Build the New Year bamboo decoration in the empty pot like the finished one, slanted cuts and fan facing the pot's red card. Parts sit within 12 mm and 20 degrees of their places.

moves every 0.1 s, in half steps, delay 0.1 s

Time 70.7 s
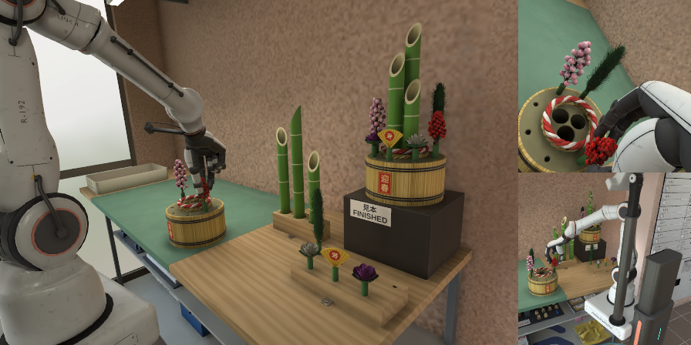C513 R456565487501600499513501599038t521536677i534597679m509595677r486560582l469559574e414455371

Rt500497500i500503500m500504500
Rt500492500i500507500m500509500r500498503l501498503
Rt500492500i500508499m500509500r500496505l501497504
Ri500506500m500507501r500498509l500499503
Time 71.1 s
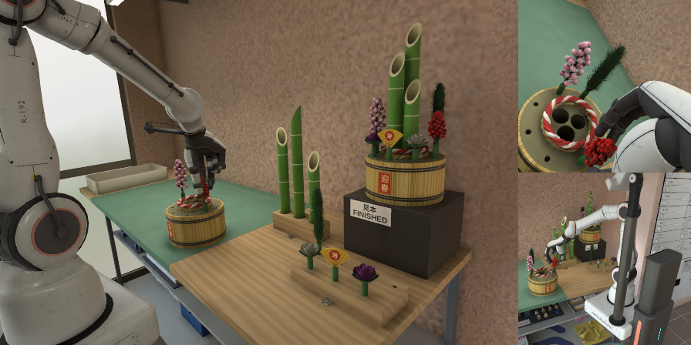C513 R456565487501600499513501599049t521531677i534603679m509602677r486559583l469557576e414455371

Ri500502500l500499502
Rr500501505l500500502
Rr500500503
R500488498r500500503l501500502
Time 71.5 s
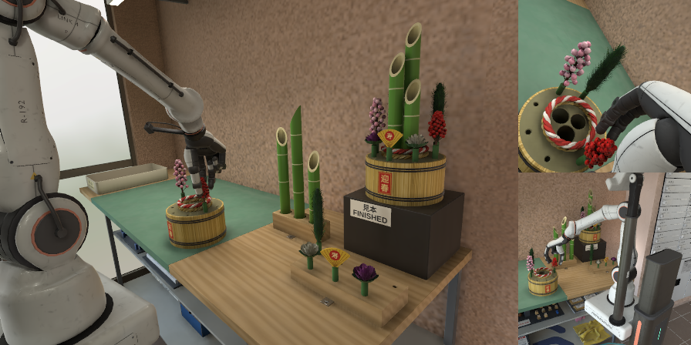C513 R456565487501600499513501599058t521527677i534606678m509606678r486557591l469556579e414455371

R500466498l501500502
R500444498l501500502
R500436498l500500503
R502436498
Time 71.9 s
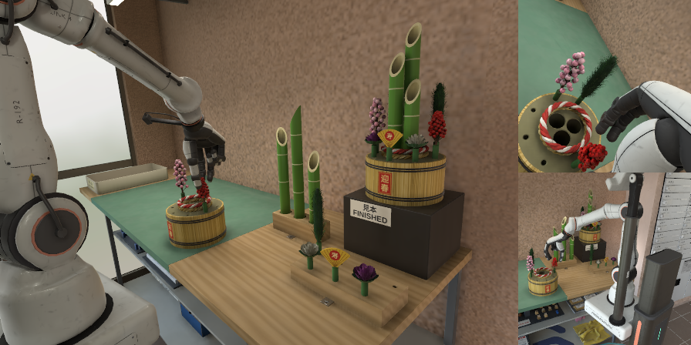C513 R456556487501600500514500599058t521527677i534606678m509606678r486557594l470556582e412455369

R504434497500502500500l500500502
R517430489500512502500t500496500i500504500m500504500l501500502
R535428477503524506500
R550432466503532506500
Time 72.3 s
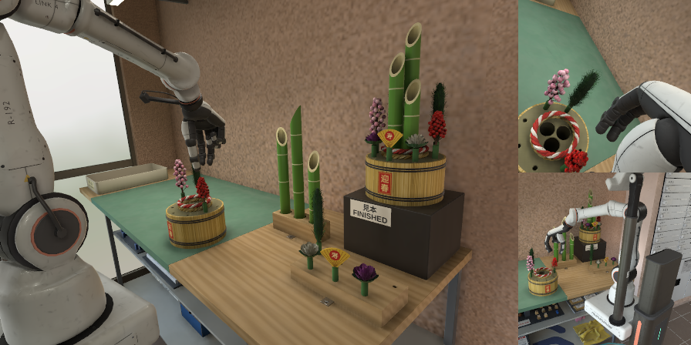C513 R458542485500600500520500598062t521525677i534608678m509608678r486557594l470556584e410455364

R558442457501536504500
R561456451501538504500
R561468449500538502500
R563478444500538500500
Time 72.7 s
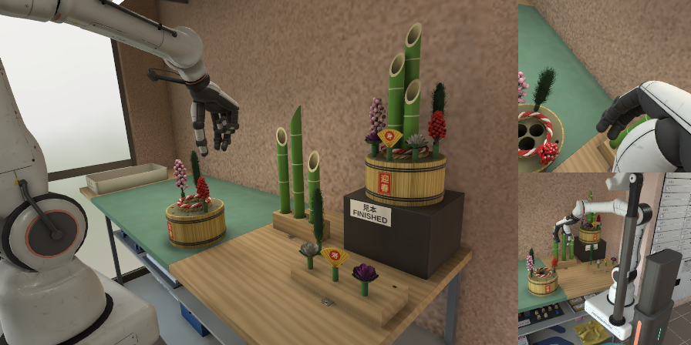C513 R470531476496600503546499589066t521523677i534610678m509610678r486557594l470556585e406456358

R562484442500538498500
R564492438497540496500
R564498438497540496500
R563506436497538496500
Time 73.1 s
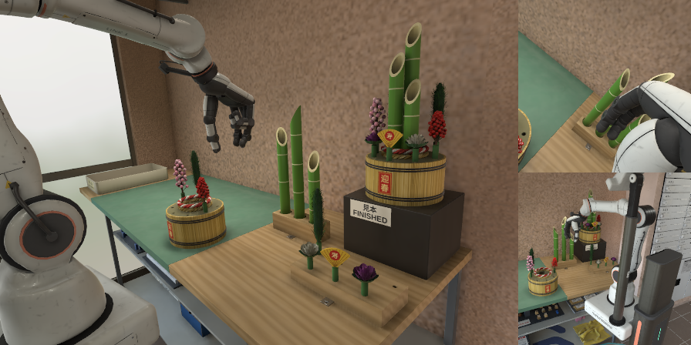C513 R484528463498600505569498572066t521523677i534610678m509610678r486557594l470556585e401457354

R565512432497538496500
R564518430497538494500
R561526432495538495500
R561534430495538495500
